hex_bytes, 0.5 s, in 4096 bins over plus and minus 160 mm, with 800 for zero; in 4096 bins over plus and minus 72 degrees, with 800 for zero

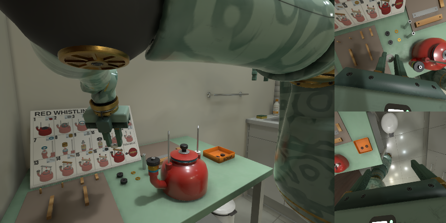R 499 -66 825, -2 100 2, 84 1 54, 110. L -165 156 454, -2 90 44, 100 0 4, 22. Base. Camera 345, 0 13 99, 100 0 0

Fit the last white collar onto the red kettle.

8008008008008008000009CCD7B59D65D7FFB5FD62800800800
